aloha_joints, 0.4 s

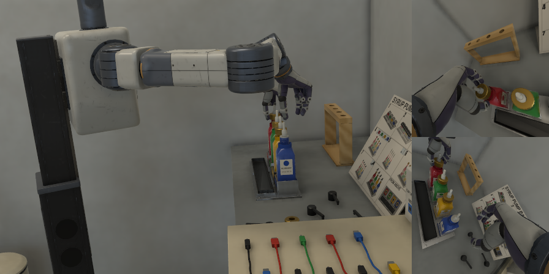R joints 88 55 -88 113 64 -63 45, 560 -180 272, 0 0 -100, 94 33 0, 49, tips 15 15 124, 24 79 125, 6 79 125, -10 40 66, -21 39 59. L joints 76 30 -84 86 43 -76 73, 669 136 194, 1 0 -100, -98 -22 -1, 47, tips 15 -16 124, 24 -77 125, 6 -78 125, -10 -41 64, -22 -40 59. Torso joints 729. Base. Camera -142 -1372 587, 32 91 -26, 93 -36 -9
[1.334, 0.532, -1.462, 1.507, 0.749, -1.319, 1.278, 0.49, 0.015, -0.016, 0.124, 0.024, -0.077, 0.125, 0.006, -0.078, 0.125, -0.010, -0.041, 0.064, -0.022, -0.040, 0.059, 1.538, 0.955, -1.538, 1.978, 1.112, -1.098, 0.788, 0.51, 0.015, 0.015, 0.124, 0.024, 0.079, 0.125, 0.006, 0.079, 0.125, -0.010, 0.040, 0.066, -0.021, 0.039, 0.059, 0.729, 0.000, 0.000, 0.000]

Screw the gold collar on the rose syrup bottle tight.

[1.317, 0.256, -1.394, 1.188, 0.691, -1.823, 1.897, 0.49, 0.015, -0.016, 0.124, 0.024, -0.077, 0.125, 0.006, -0.078, 0.125, -0.010, -0.040, 0.066, -0.022, -0.040, 0.059, 1.535, 0.956, -1.539, 1.978, 1.109, -1.095, 0.790, 0.51, 0.015, 0.015, 0.124, 0.024, 0.079, 0.125, 0.006, 0.080, 0.125, -0.010, 0.040, 0.066, -0.021, 0.039, 0.059, 0.731, 0.000, 0.000, 0.000]
